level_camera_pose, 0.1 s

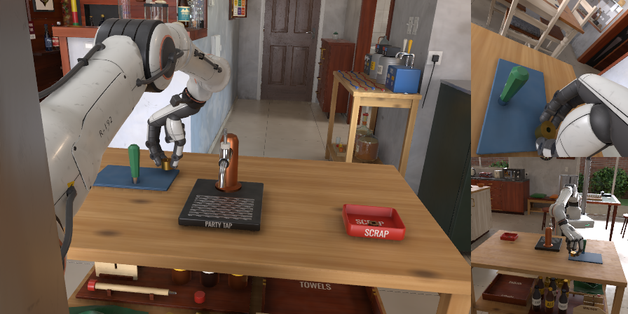R -180 397 1048, 1 100 0, -83 0 56, 25, tips 22 44 176, 34 90 178, 8 91 178, -14 57 86, -30 57 78. Camera 443, 1 34 94, 100 -3 0
R455599512501600500417500556025t500500500i500500500m500500500r500500500l500500500

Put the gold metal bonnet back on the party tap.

R457594509502600508416497554010t501522493i498489497m500489496r499501496l500501498
